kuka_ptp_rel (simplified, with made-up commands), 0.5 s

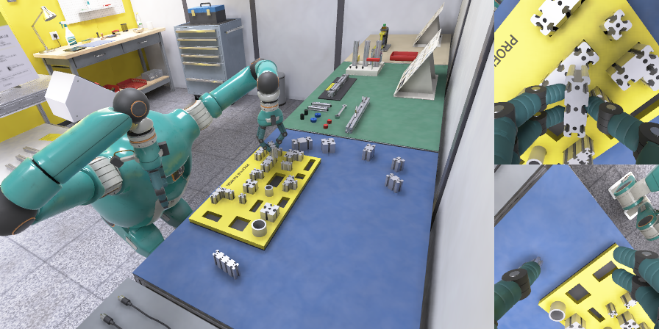R joints 156 89 -74 122 -48 108 112, 356 -218 211, 0 1 -100, -79 62 0, 67, tips 0 -43 146, 12 41 147, -12 41 147. L joints 147 90 -87 120 -64 96 105, 435 241 113, 0 1 -100, 72 69 0, 15, tips 0 16 144, 12 -16 146, -12 -16 146. Torso joints 257. Base. Camera 882 -592 655, -47 69 -55, 86 50 -11

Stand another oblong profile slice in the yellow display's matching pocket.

R: GRIP(68.0)
L: PTP_REL {A1 -0.76, A2 -23.57, A3 2.50, A4 -10.52, A5 -0.70, A6 -3.26, A7 -12.02}
L: GRIP(0.2)
